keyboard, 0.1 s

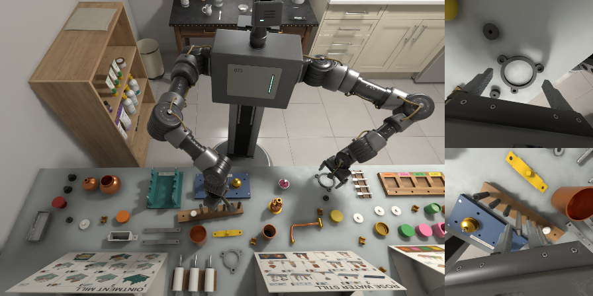R -16 968 343, 0 100 0, -59 0 -81, 28. L 539 1045 508, 0 100 0, -51 0 86, 104. Base. Camera 1090, 1 84 54, 100 -1 0

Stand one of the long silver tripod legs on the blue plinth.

R> x28
